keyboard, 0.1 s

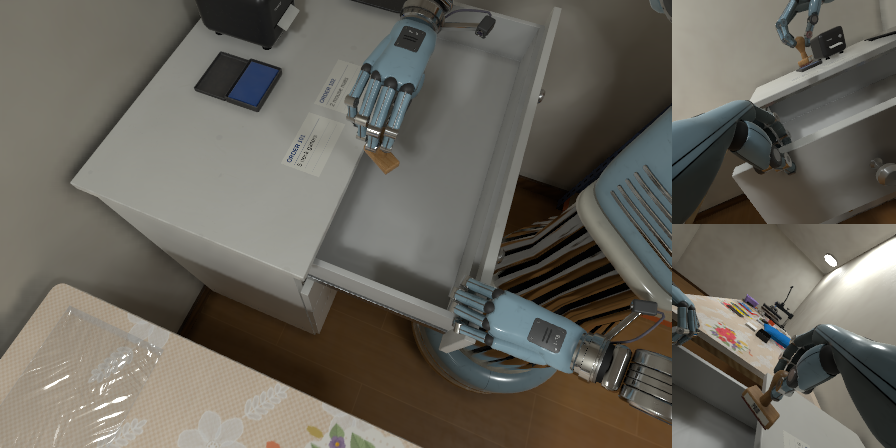R 78 484 361, -15 94 -31, -40 -34 -85, 21, tips 16 72 128, 25 108 127, 7 111 128, -11 104 123, -28 106 106. L 238 633 141, -4 94 34, 91 18 -38, 12, tips 16 -74 126, 25 -102 128, 6 -102 128, -11 -102 123, -28 -104 106. Camera 1446, 0 92 40, 100 0 0

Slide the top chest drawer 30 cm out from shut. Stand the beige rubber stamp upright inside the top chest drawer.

R> d17 f12 w4 q1 x14 L> x12
